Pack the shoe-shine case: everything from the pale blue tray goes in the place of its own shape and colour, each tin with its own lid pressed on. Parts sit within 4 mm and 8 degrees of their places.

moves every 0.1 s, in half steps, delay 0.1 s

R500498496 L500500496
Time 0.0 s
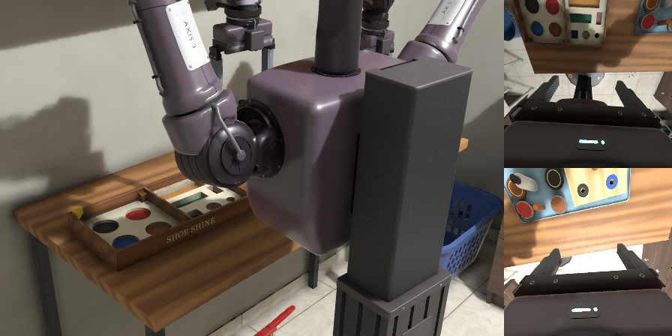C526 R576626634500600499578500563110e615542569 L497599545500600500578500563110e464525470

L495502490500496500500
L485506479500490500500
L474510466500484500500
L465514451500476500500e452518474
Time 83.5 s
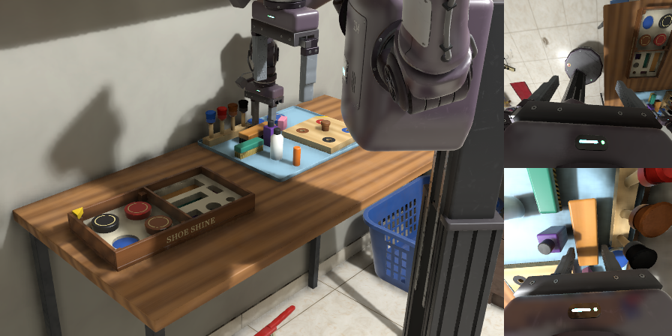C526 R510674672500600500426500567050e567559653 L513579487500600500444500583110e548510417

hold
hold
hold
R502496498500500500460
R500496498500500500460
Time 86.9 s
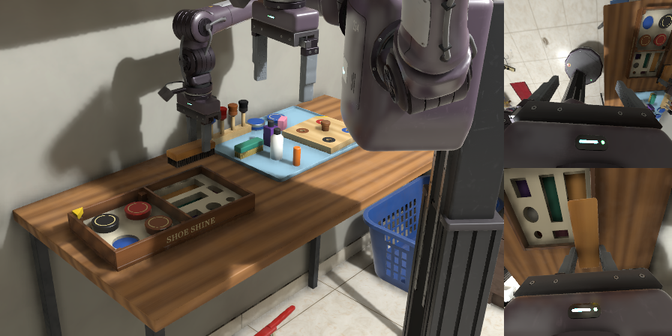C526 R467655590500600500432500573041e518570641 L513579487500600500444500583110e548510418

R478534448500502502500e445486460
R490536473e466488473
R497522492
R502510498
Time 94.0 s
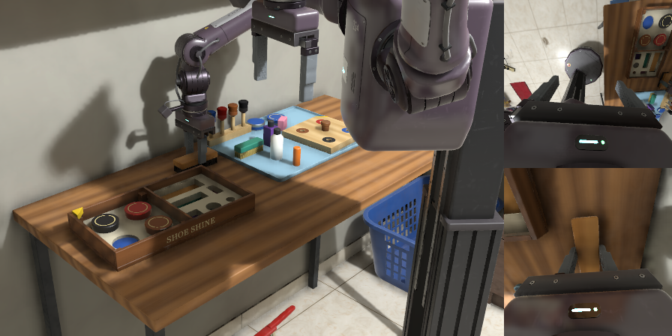C526 R465675623500600500432500573041e526570646 L513579487500600500444500583110e548510418

R502494498500500500490
R502478498500500500490e498488500
R500456494
R499438484
R498430466
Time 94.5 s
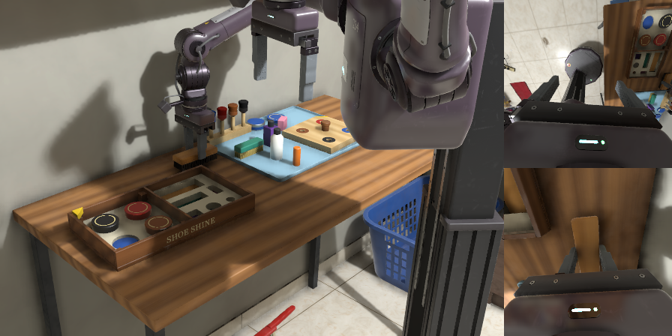C526 R465669622500600500432500573041e527567646 L513579487500600500444500583110e548510417

R493444435
R487466407
R486480395502502500500e442494468
R486484393e437494461
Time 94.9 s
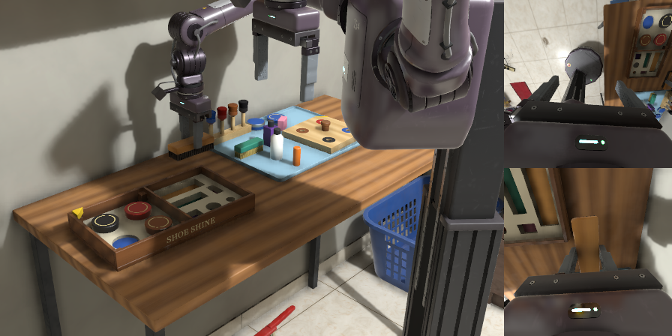C526 R462659606500600500432500574041e519565642 L513579487500600500444500583110e548510417

R488484395e437496457
R489488399e439490451
R492508419498500500500e445488450
R494526445e461502461
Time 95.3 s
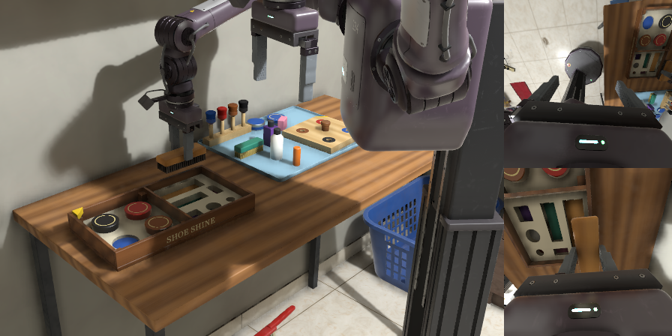C526 R459657583500600501433499574041e506563632 L513579487500600500444500583110e548510418

R496526474e479508480
R500520494
hold
R504502500
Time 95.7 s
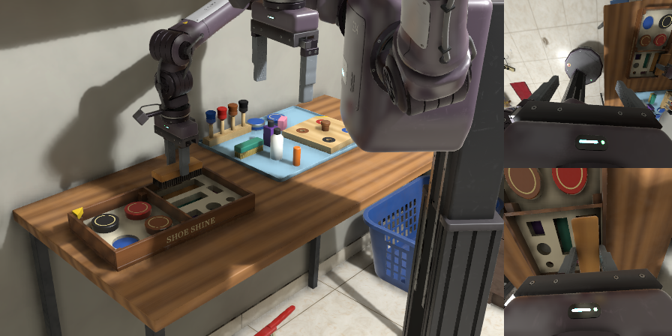C526 R459662578500600500433500574041e504564629 L513579487500600500444500583110e549510418

hold
hold
hold
R502514500
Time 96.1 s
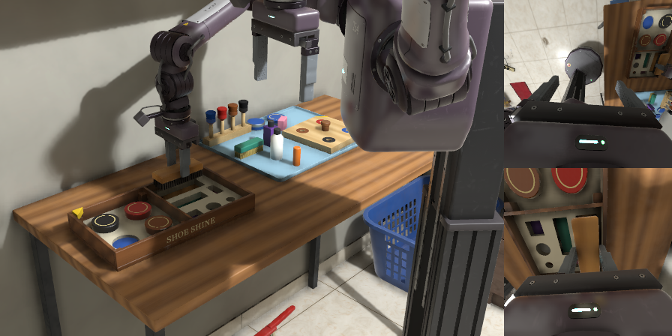C526 R459663578500600500433500574041e504565629 L513579487500600500444500583110e549510418

R502528500
R502524500
R502514500
R502506500
